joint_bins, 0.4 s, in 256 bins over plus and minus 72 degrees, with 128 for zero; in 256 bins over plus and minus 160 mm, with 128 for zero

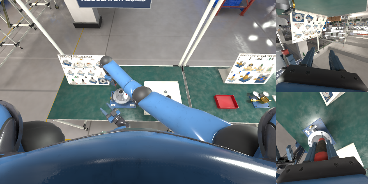R joints -42 48 43 0 -91 155, 533 197 235, 0 0 -100, 92 -38 0, 30. L joints -46 -20 83 -89 -96 105, 346 257 176, 65 76 3, -75 63 22, 49. Torso joints 845. Base. Camera 93 1 942, 45 1 -89, 2 -100 0

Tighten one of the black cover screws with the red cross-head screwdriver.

128 128 129 128 127 141 2 128 128 128 128 128 128 132 128 128 128 128
